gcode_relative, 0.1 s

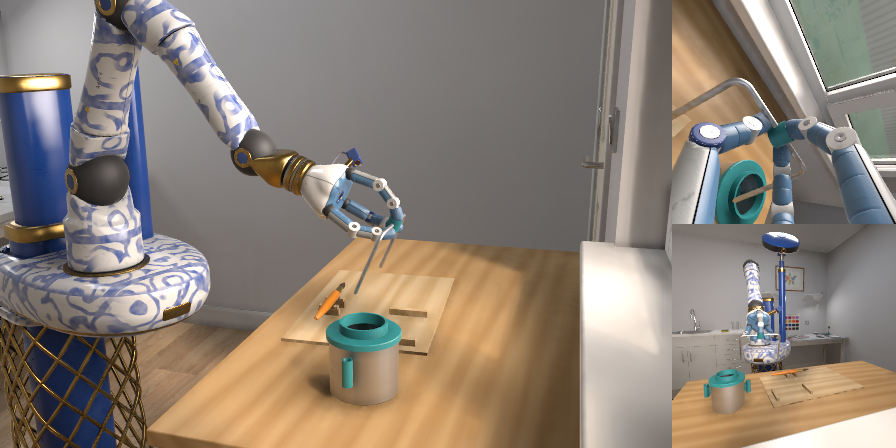R 621 170 228, 87 32 -37, 48 -72 50, 18, tips 0 -22 147, 8 4 144, -19 8 147. Base. Camera 1257 -633 496, -66 71 -26, 73 68 -2

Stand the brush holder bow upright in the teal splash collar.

G91 G1 X2.9 Y-14.1 Z5.1 A2.6 B-6.1 C-0.2 S2.7
M100 (thumb) 0.0 2.0 -0.3
M100 (middle) 1.6 0.7 -0.4
